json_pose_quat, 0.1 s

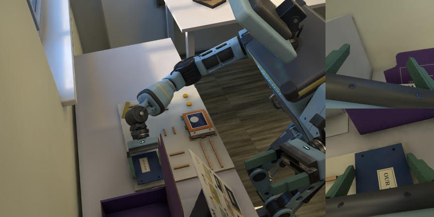R 631 36 815, 0 77 -64, 100 -1 0, 99. L 430 464 1247, 99 7 -8, 3 -90 -44, 110. Base. Camera 693 872 1855, -12 -74 -66, -97 23 -8
{"right": {"position": [0.631, 0.036, 0.815], "rotation": [0.299, -0.643, -0.638, -0.300], "gripper": 0.099}, "left": {"position": [0.430, 0.464, 1.247], "rotation": [0.176, -0.723, 0.139, -0.654], "gripper": 0.110}, "base": [0.000, 0.000, 0.000]}

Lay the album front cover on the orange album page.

{"right": {"position": [0.630, 0.035, 0.835], "rotation": [0.299, -0.644, -0.638, -0.300], "gripper": 0.092}, "left": {"rotation": [0.176, -0.723, 0.139, -0.653]}}
